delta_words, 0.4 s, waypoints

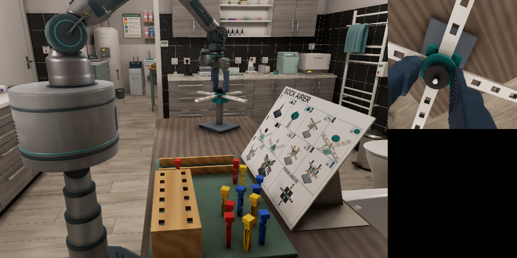R 109 217 1295, 1 100 1, -73 0 68, 46. Base. Camera 413, 0 31 95, 100 1 0

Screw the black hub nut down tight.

R left 4 near 19 ccw 55
